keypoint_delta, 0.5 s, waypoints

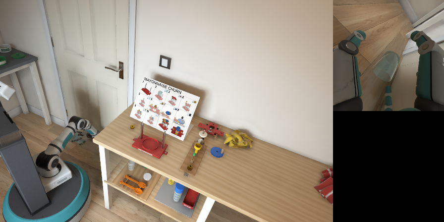R -727 1663 1604, -82 49 28, 37 9 93, 154, tips 0 -86 147, 80 -26 147, 50 69 147, -50 68 147, -81 -26 147. Base. Camera 1815, 7 60 79, 99 -12 0

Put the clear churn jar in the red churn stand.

R520579508468394560512469521t500500500i500500500m499500500r500500500l500500500 B500500500
